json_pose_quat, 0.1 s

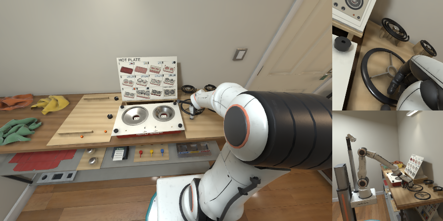R 571 -97 6, 0 0 -100, 91 -40 0, 12, tips 24 43 154, 25 90 156, 9 62 105, -14 57 94, -30 55 85. Base. Head -5 45. Camera 22 149 621, 70 -6 -71, -9 -100 0
{"arm": {"position": [0.571, -0.097, 0.006], "rotation": [0.000, 0.838, 0.545, -0.001], "gripper": 0.012, "thumb": [0.024, 0.043, 0.154], "index": [0.025, 0.090, 0.156], "middle": [0.009, 0.062, 0.105], "ring": [-0.014, 0.057, 0.094], "little": [-0.030, 0.055, 0.085]}, "base": [0.000, 0.000, 0.000], "head": [-0.087, 0.787]}

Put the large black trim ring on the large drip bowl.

{"arm": {"position": [0.571, -0.097, 0.005], "gripper": 0.010, "thumb": [0.024, 0.045, 0.154], "index": [0.025, 0.088, 0.157], "middle": [0.008, 0.062, 0.105]}, "head": [-0.087, 0.784]}
